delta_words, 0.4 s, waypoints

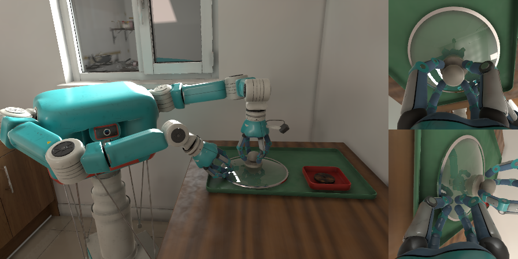R 87 406 761, 72 67 18, 60 -45 -66, 13, tips 0 -13 123, 13 0 123, 0 13 123, -13 0 123. L 177 376 790, 0 100 2, 28 2 -96, 48, tips 0 31 123, 30 0 123, 0 -30 123, -31 0 123. Base. Camera 433, -1 33 94, 100 4 0

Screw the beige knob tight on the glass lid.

R down 4 near 1 tipaway 0 open 2t500499500i500500500m500500500r490500504 L down 1 near 1 ccw 55 tipright 1 close 1t500500500i500500500m500500500r500500500 B500500500
